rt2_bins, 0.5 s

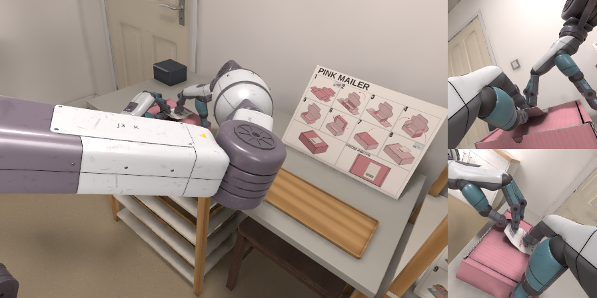R 784 -36 79, 0 15 -99, 5 99 15, 119, tips 22 -14 152, 30 129 154, 6 132 153. L 721 34 97, 81 3 -58, -55 -26 -79, 0, tips 21 -55 152, 30 -68 154, 6 -70 153. Base. Camera 135 -665 641, 64 47 -60, 64 -76 9

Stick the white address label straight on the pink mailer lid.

0 129 128 128 128 128 128 0 128 128 128 128 130 127 127 127 129 128 128 128 128 128 128 255 128 128 128 128 128 128 128 128 128 128 128 128
